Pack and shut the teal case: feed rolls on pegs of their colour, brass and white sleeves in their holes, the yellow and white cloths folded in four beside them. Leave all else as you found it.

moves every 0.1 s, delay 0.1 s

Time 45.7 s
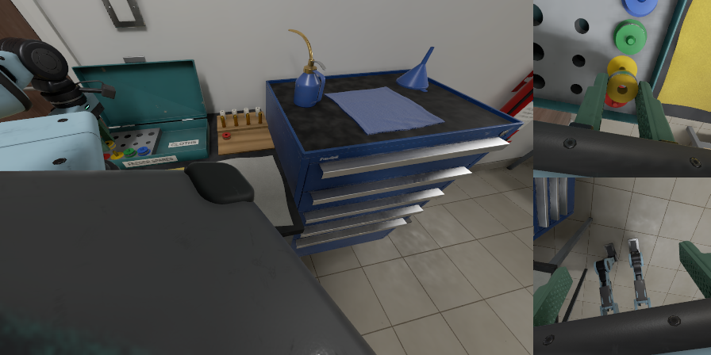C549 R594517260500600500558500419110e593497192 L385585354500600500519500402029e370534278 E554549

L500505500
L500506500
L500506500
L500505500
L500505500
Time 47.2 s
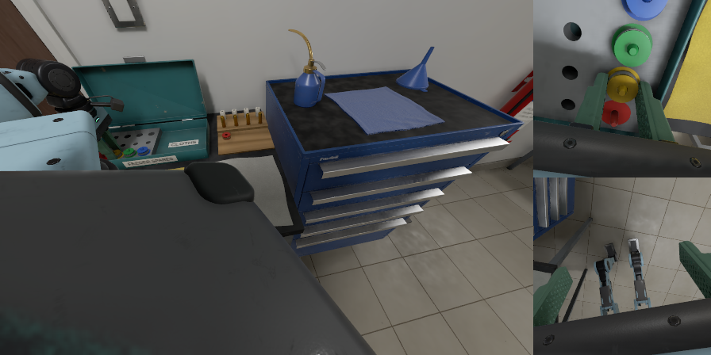C549 R594517260500600500558500419110e593497192 L385593354500600500520500402029e370536278 E554549

hold
hold
hold
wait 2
L500496500
L500490500e500500500
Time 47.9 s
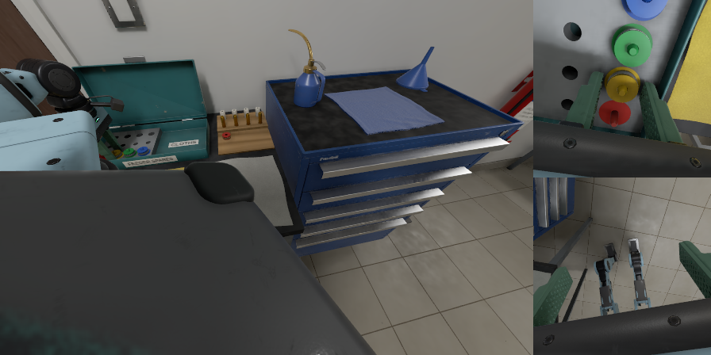C549 R594517260500600500558500419110e593497192 L385593354500600500520500402039e370536278 E554549

L500481500
L503474501
L511470504
L521472508
L530482511
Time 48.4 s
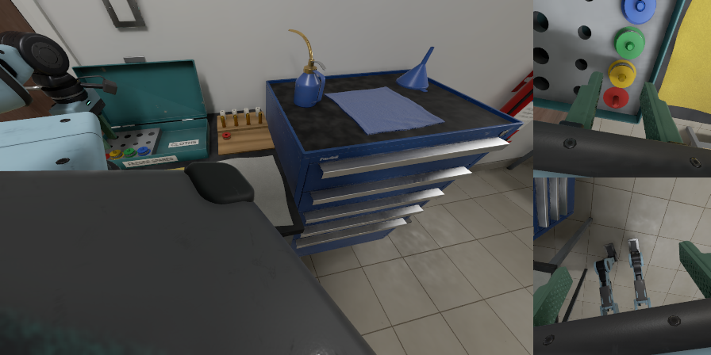C549 R594517260500600500558500419110e593497192 L390579356500600500520500402039e370531281 E554549

L535492513e503498523
L538497514
L538499514
L538500514
L538500514
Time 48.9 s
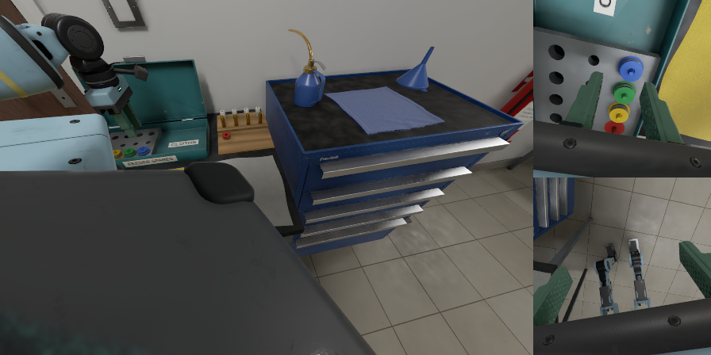C549 R594517260500600500558500419110e593497192 L407577362500600500520500402039e372530292 E554549

L538499514e510503532
L539499514500501499500
L538499514
L538500514
L538500514
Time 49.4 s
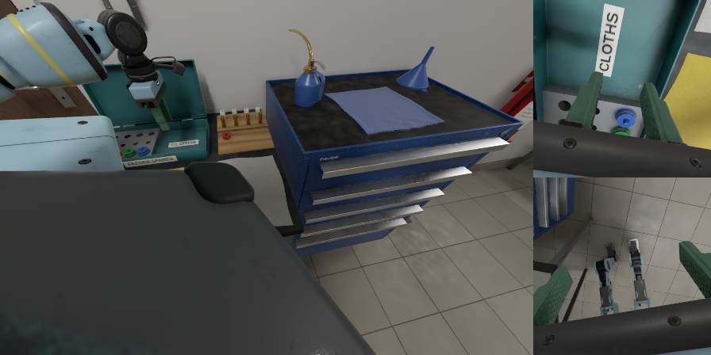C549 R594517260500600500558500419110e593497192 L430577371500600500519500402039e380530313 E554549

L538500514
L538499514
L538499514e523512533
L538500514
L537501515
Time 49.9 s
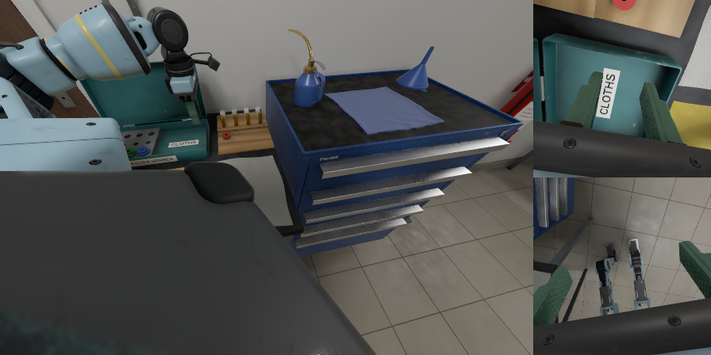C549 R594517260500600500558500419110e593497192 L451576379500600500519500402039e392534330 E554549

L535508513
L531517512
L522528508
L511535504
L503535501
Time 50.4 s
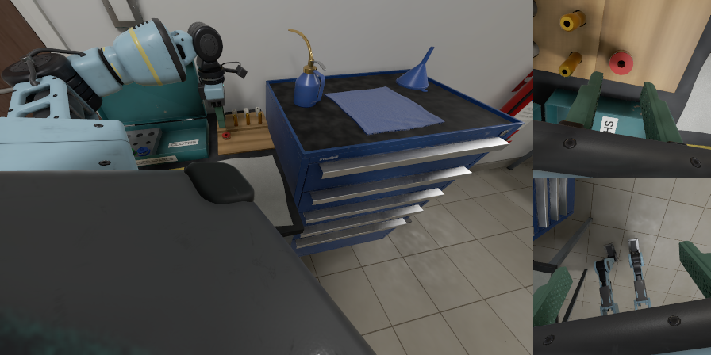C549 R594517260500600500558500419110e593497192 L465588384500600500519500402039e401538339 E554549

L501531500
L500522500
L500513500
L499505500
L499502500
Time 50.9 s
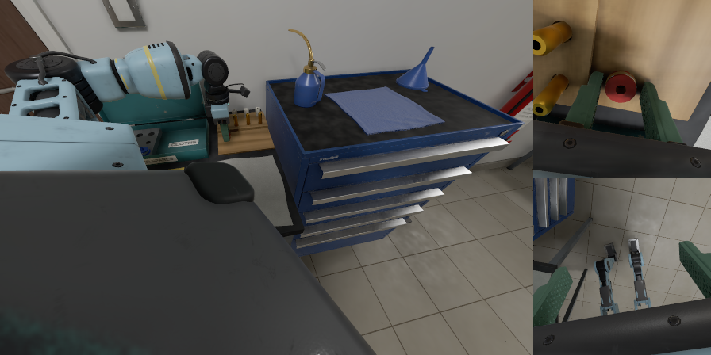C549 R594517260500600500558500419110e593497192 L465598384500600500519500402039e401538340 E554549

hold
hold
L500500500500500500496
hold
L500500500500500500496
hold
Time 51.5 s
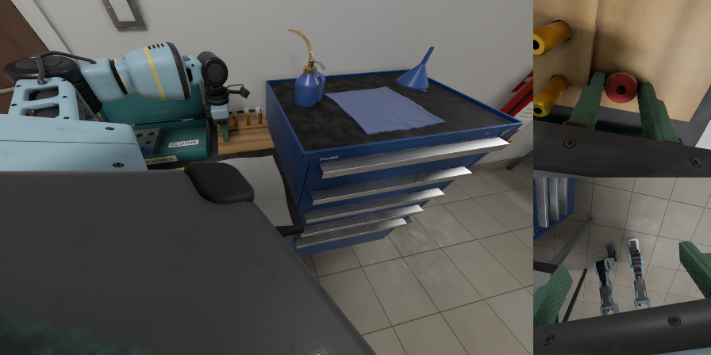C549 R594517260500600500558500419110e593497192 L465598384500600500519500402031e401538339 E554549

L500500500500500500496
hold
L500500500500500500496
hold
L500500500500500500496
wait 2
L500496500500500500505
L500490500
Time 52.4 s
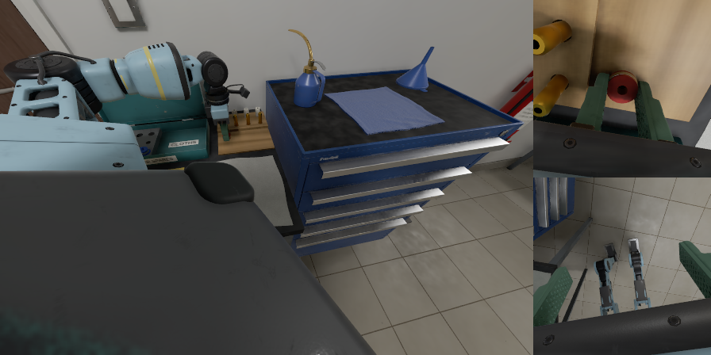C549 R594517260500600500558500419110e593497192 L465598384500600500519500402028e401538339 E554549

L500481500
L500474500499499500500
L496467499
L491466497
L481471493e487496489
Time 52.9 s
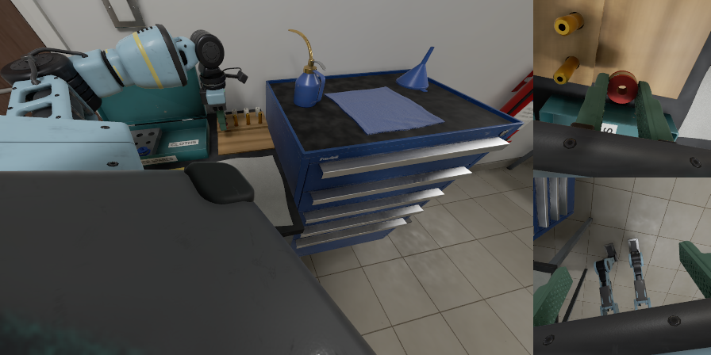C549 R594517260500600500558500419110e593497192 L463583383500600500520499402028e400537338 E554549

L472479489
L466489488
L464496487
L463500486
L463500486e478492470
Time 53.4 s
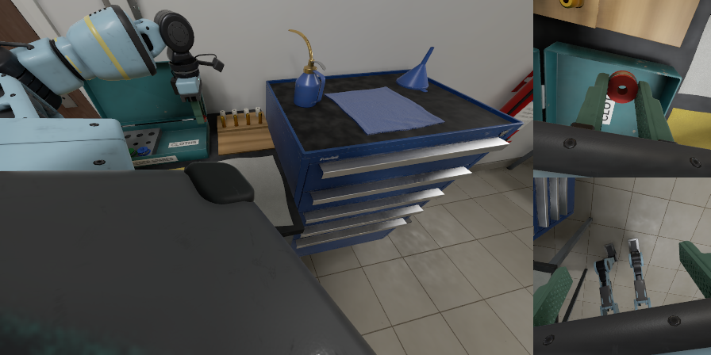C549 R594517260500600500558500419110e593498192 L445578377500600499520499402028e388532325 E554549

L463500487e480494470
L463500487e481495469
L463500487500500501500e483497470
L463500487
L464501487
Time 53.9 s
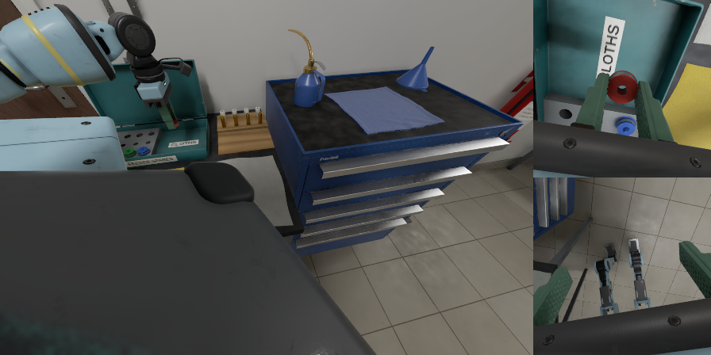C549 R594517260500600500558500419110e593497192 L427578370500600500520500402028e380530312 E554549

L464500487
L463500487
L462500487
L463500487e492504473
L463500487
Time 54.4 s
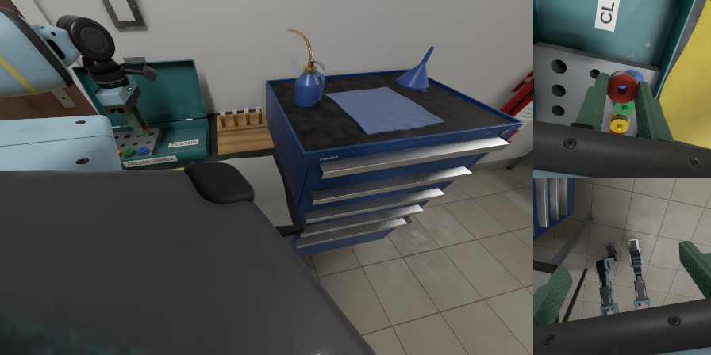C549 R594517260500600500558500419110e593497192 L407578363500600500520500402028e374528296 E554549

L463500487
L463500487
L463500487
L464500487e497505479
L467500488e496518484
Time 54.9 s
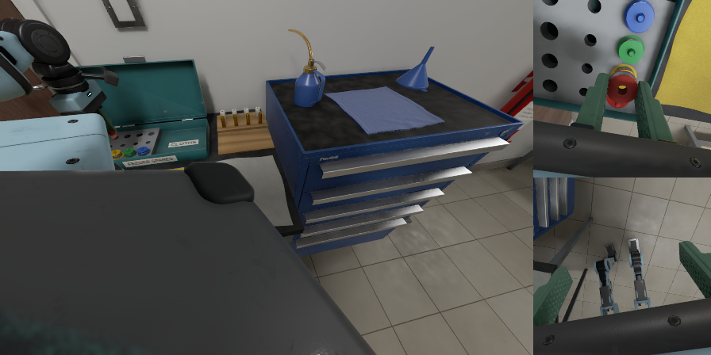C549 R594517260500600500558500419110e593497192 L387578356500600499520499402028e371529282 E554549

L471500490e496534491
L479500493e498533498
L488500496e499523499
L495500498e500512501
L499500500e500503501
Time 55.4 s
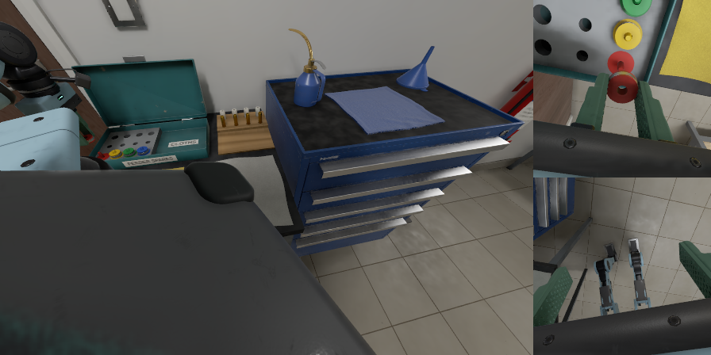C549 R594517260500600500558500419110e593498192 L376578352500600499520499402028e369543277 E554549

hold
hold
hold
L500501500
L500502500
L500504500
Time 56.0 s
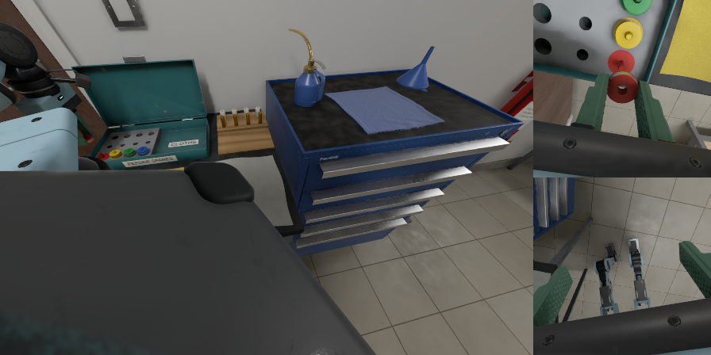C549 R594517260500600500558500419110e593497192 L376578352500600499520499402028e369543278 E554549

L500505500501500500500e500508499
L500506500e500510499
L499506500e500508499
L499505500e500507500
L500505500e501510502
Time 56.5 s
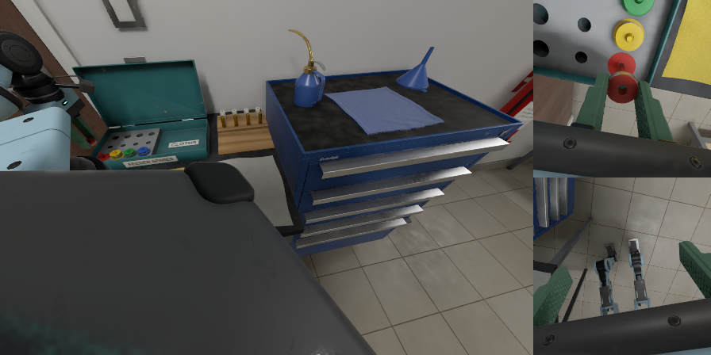C549 R594517260500600500558500419110e593498192 L376582352500600500520500402028e369547277 E554549

L500506501e501510502
L500506501e501510502
L500505500e501509501
L499506499e500510500
L499505500e501509501
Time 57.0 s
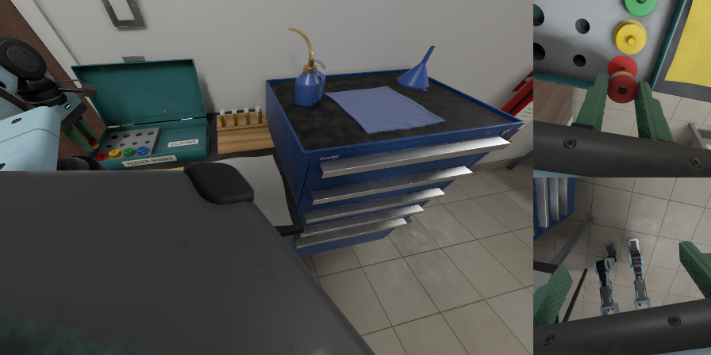C549 R593516260500600500558500419110e593497192 L375583352500600500520500402028e370551278 E554549

L500505500e501508500
L500506500e501508499
L500505500e501508499
L500506500e502511502
L500505500e502511501
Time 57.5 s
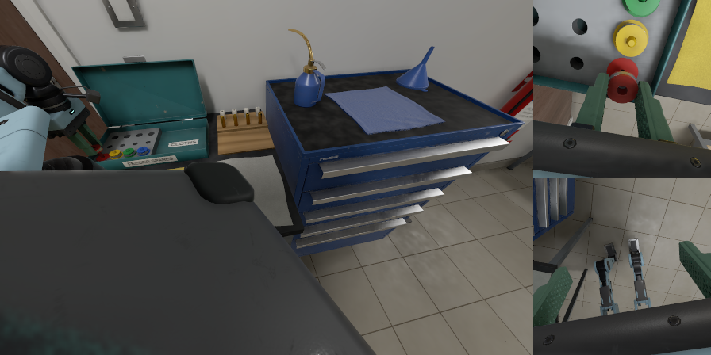C549 R594517260500600500558500419110e593497192 L375587352500600500520500402028e370556278 E554549

L501505500e502510501
L500506500e503513502
L500506500e503513502
L500505500e503512502
L500505500e503512501
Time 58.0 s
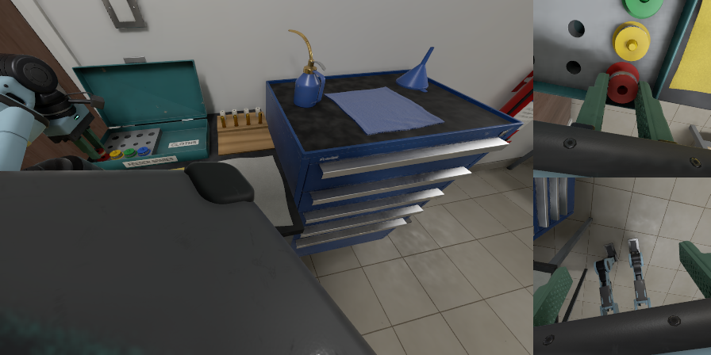C549 R594517260500600500558500419110e593498192 L375591352500600500520500402028e372564280 E554549

L500505500e504513503
L500505500e504513502
L500504501e503509502
hold
L500501500
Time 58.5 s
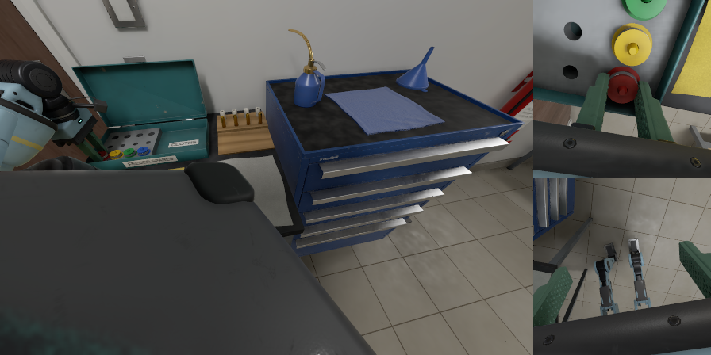C549 R594517260500600500558500419110e593497192 L376593352500600500520500402027e374569281 E554549

L500500500501500500500
hold
L500500500500500500510
hold
hold
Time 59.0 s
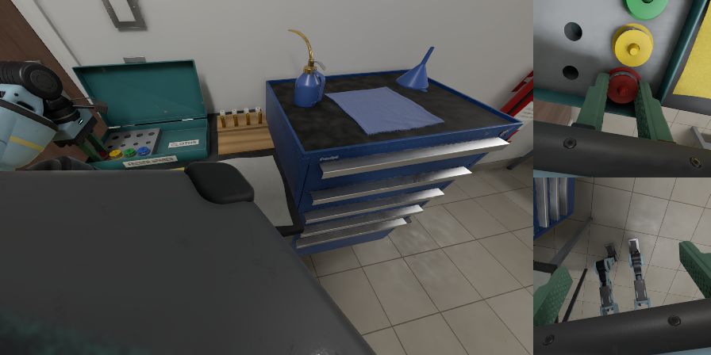C549 R594517260500600500558500419110e593498192 L375594352500600500520500402037e374569281 E554549

hold
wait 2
L500496500
L500490500e497491500
L500481500e495483501
L501474500e494476503
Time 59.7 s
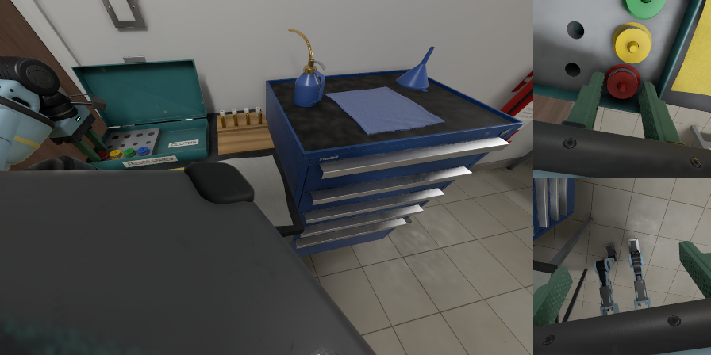C549 R594517260500600500558500419110e593497192 L375590352500600500520500402037e373567281 E554549

L506469503e494471506
Re500500501 L512468506e495468508
Re500501500 L521475511e496466511
L529485515e498467512
L534494518e500468515
